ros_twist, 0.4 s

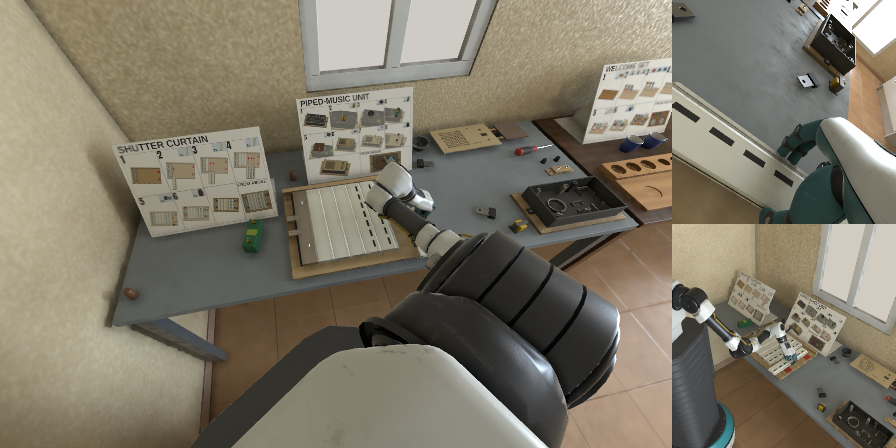R 285 -607 838, 0 0 -100, -51 -86 -1, 54, tips 15 13 124, 24 82 125, 6 82 125, -10 40 60, -21 40 55. Base. Head -42 54. Camera 45 -55 1542, 44 -39 -81, -67 -74 0

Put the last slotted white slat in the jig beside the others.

twist: {linear: {x: 0.001, y: 0.000, z: 0.038}, angular: {x: 0.00, y: 0.00, z: 0.00}}
gripper: {position: 0.040}
thumb: {thumb_x: 0.000, thumb_y: 0.000, thumb_z: 0.000}
index: {index_x: 0.000, index_y: 0.000, index_z: 0.000}
middle: {middle_x: 0.000, middle_y: 0.000, middle_z: 0.000}
ring: {ring_x: 0.000, ring_y: 0.002, ring_z: -0.005}
little: {little_x: -0.001, little_y: 0.003, little_z: -0.006}
cmd_vel: {linear: {x: 0.000, y: 0.000}, angular: {z: 0.000}}
head: {pan: 0.00, tilt: 0.00}
